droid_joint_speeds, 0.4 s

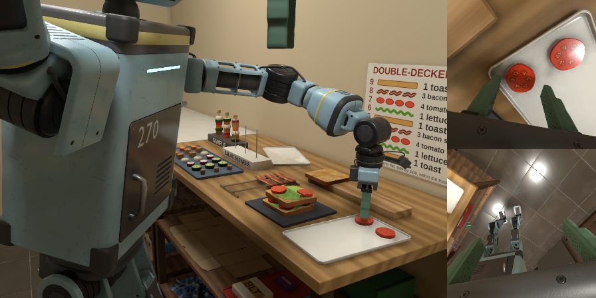R joints -11 142 48 102 -41 92 -135, 359 -240 467, 0 0 -100, 0 -100 0, 110. L joints 94 37 -105 73 91 -71 29, 544 278 44, 0 0 -100, -13 -99 0, 57. Torso joints 509. Base. Camera 403 -729 457, -23 94 -25, 97 23 0

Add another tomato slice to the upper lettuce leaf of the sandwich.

[0.00, 0.00, 0.00, 0.00, 0.00, 0.00, 0.00, 0.00, -0.10, -0.03, 0.00, -0.07, -0.04, 0.08, -0.02, 0.48, 0.000, 0.000, 0.000, 0.000]
